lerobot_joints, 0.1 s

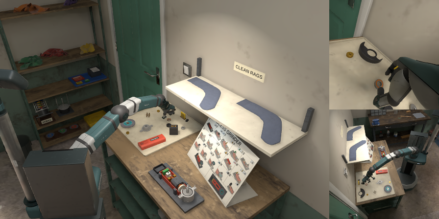R joints 41 67 42 34 13, 674 -501 35, 10 9 -99, 63 -78 -1, 26, tips 16 19 106, 16 75 107, 6 44 74. Torso joints 577. Base. Camera -961 -395 1139, 84 -4 -54, -6 -100 -2
{"j1.pos": 40.8, "j2.pos": 66.7, "j3.pos": 42.0, "j4.pos": 34.0, "j5.pos": 12.9, "grip.pos": 27, "thumb_x.pos": 16.2, "thumb_y.pos": 18.6, "thumb_z.pos": 106.2, "index_x.pos": 16.3, "index_y.pos": 74.9, "index_z.pos": 107.2, "middle_x.pos": 5.9, "middle_y.pos": 43.9, "middle_z.pos": 74.2, "t1.pos": 576.8, "forward.pos": 0.0, "left.pos": 0.0, "turn_left.pos": 0.0}

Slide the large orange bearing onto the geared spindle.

{"j1.pos": 40.9, "j2.pos": 67.6, "j3.pos": 40.7, "j4.pos": 34.2, "j5.pos": 12.9, "grip.pos": 27, "thumb_x.pos": 16.1, "thumb_y.pos": 18.4, "thumb_z.pos": 106.2, "index_x.pos": 16.0, "index_y.pos": 75.0, "index_z.pos": 107.2, "middle_x.pos": 5.7, "middle_y.pos": 44.0, "middle_z.pos": 73.8, "t1.pos": 576.7, "forward.pos": 0.0, "left.pos": 0.0, "turn_left.pos": 0.0}
